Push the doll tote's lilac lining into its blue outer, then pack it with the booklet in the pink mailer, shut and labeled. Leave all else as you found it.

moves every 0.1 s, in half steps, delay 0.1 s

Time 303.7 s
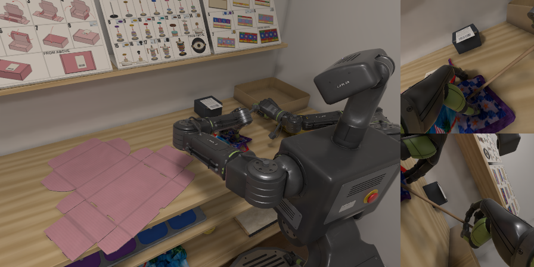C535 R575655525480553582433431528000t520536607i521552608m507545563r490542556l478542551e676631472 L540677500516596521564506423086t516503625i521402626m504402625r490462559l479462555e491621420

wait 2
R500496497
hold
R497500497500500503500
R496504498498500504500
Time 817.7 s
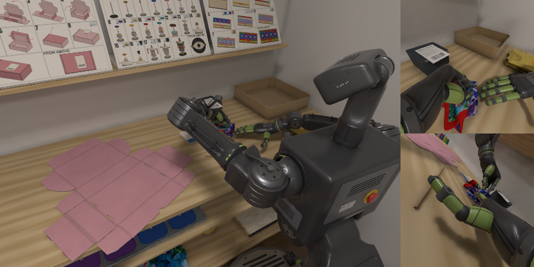C535 R568685493473596507407472525096t620535537i527643596m504652604r483642600l463616593e677645466 L536666506567574492489500401000t516458623i525448626m506451623r491462558l480462555e490600418

R466498510500498494500 L500496497
R470500507 L500496497
R475504505500500497500
R481506503
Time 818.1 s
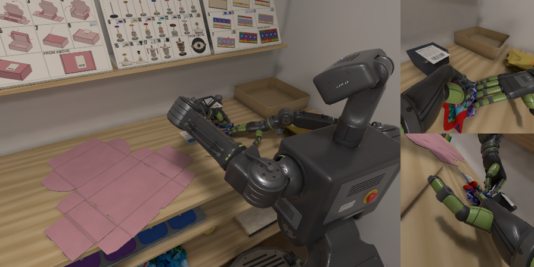C535 R559685496476597506406475523096t620535537i527643596m504652604r483642600l463616593e666646470 L536666506567574492489500401000t516458623i525448626m506451623r491462558l480462555e490600418

R486508502
R491512502500500500500
R493510501
R494506500
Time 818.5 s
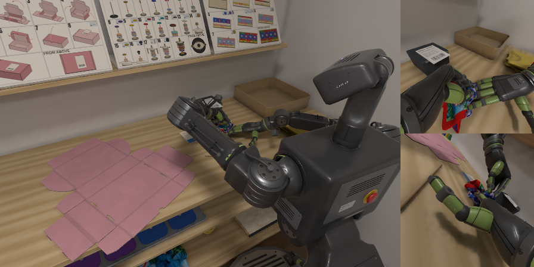C535 R557688497477597506406476523096t620535537i527643596m504652604r483642600l463616593e664647471 L536666506567574492489500401000t516458623i525448626m506451623r491462558l480462555e490600418

hold
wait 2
R502498499
Lt501486494i496506497m501495501r499497507l500500503
Lt498525501i497475500m501474502
